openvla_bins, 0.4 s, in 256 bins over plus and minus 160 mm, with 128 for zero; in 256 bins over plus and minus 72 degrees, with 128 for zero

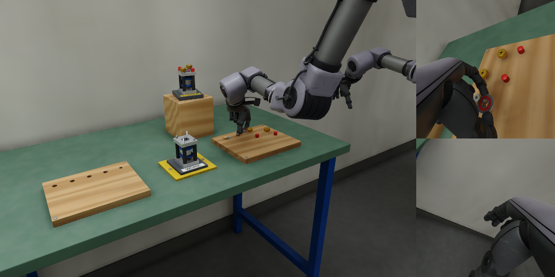R 581 -162 1395, 22 85 48, -17 -45 88, 96, tips 15 -12 123, 26 105 124, 5 106 125, -16 106 122, -40 102 103. L 129 -25 1202, 2 92 39, -31 38 -87, 14, tips 15 -26 108, 22 -65 110, 5 -45 63, -12 -43 56, -28 -40 51. Base. Camera 1365, -3 -92 -40

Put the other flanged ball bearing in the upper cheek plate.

128 128 128 128 128 128 255 128 128 128 128 128 128 128 128 128 128 128 128 128 128 128 72 114 81 127 100 115 0 128 128 128 128 128 128 128 128 128 128 128 128 128 128 128 128 128 128
